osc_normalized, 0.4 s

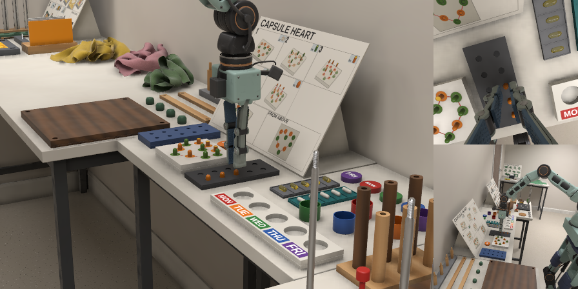R 573 -199 51, 1 -1 -100, -8 -100 1, 16. Base. Camera -197 -1340 535, 51 80 -32, 84 -54 0

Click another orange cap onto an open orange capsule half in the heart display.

[-0.002, 0.001, -0.092, 0.000, 0.000, 0.000, 0.77, 0.000, 0.000, 0.000]
